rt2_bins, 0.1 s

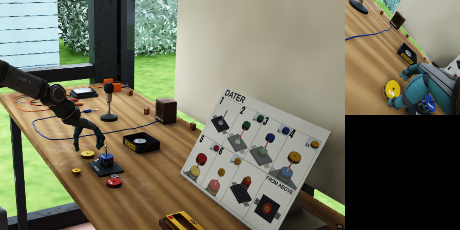R 478 -66 836, 0 0 -100, 93 -38 0, 56, tips 12 5 105, 20 73 106, 5 73 105. Base. Camera -360 -1284 1459, 67 67 -33, 71 -70 4

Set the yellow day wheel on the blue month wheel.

0 128 128 124 128 128 128 106 128 128 128 128 128 128 128 128 128 128 128 128
